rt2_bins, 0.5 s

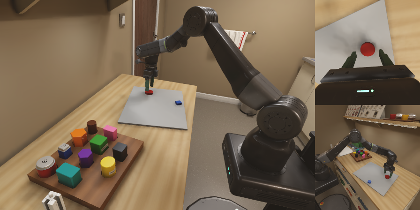R 594 -429 54, 0 0 -100, -13 -99 0, 69. Camera 384 537 497, 13 -86 -50, -98 -20 8

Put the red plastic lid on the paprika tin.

0 129 127 106 128 128 128 96
